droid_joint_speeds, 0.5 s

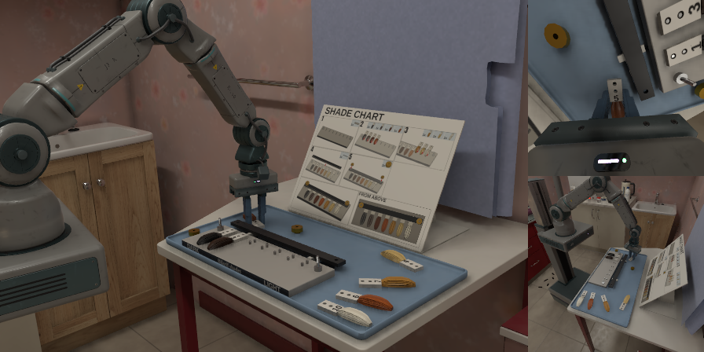R joints -12 53 -1 93 3 35 -71, 601 116 21, -1 1 -100, -99 16 1, 23. Torso joints 541. Base. Camera -50 -1037 510, 49 83 -27, 85 -52 -5

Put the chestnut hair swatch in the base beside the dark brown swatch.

[0.01, -0.11, 0.01, 0.03, -0.02, 0.08, -0.01, 0.88, 0.000, 0.000, 0.000, 0.000]
